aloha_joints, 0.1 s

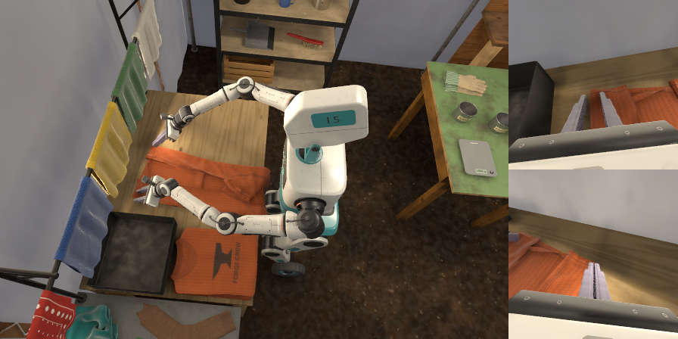R joints 80 31 -103 55 -91 26 17, 755 -223 826, 65 25 -72, 22 -97 -14, 2. L joints 68 1 -70 37 -144 46 41, 778 62 825, 69 -8 -72, -8 -100 4, 33. Torso joints 338. Base. Camera 286 632 2304, -2 -46 -89, -100 -7 6
[1.192, 0.025, -1.216, 0.640, -2.509, 0.795, 0.712, 0.26, 1.402, 0.541, -1.800, 0.953, -1.583, 0.462, 0.302, 0.01, 0.338, 0.000, 0.000, 0.000]

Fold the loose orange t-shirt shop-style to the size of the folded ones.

[1.191, 0.005, -1.216, 0.595, -2.503, 0.770, 0.698, 0.26, 1.401, 0.540, -1.799, 0.952, -1.581, 0.462, 0.298, 0.00, 0.338, 0.000, 0.000, 0.000]
